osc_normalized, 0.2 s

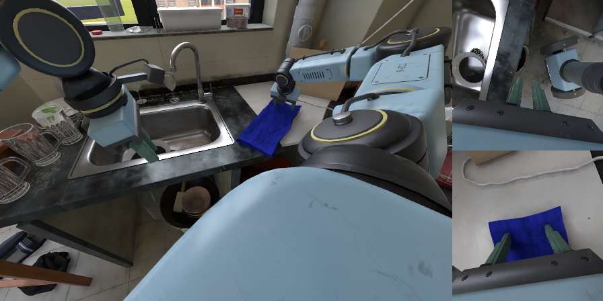R 250 -769 722, 1 -50 -87, -100 -5 1, 70. L 333 -153 868, -6 -20 -98, -86 51 -5, 20. Camera 69 -64 1106, 42 -56 -71, -80 -60 0

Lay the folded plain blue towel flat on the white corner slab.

[0.175, -0.063, -0.001, 0.001, -0.001, 0.193, -0.27, 0.000, 0.000, 0.000, 0.000, 0.000, 0.000, 0.64]
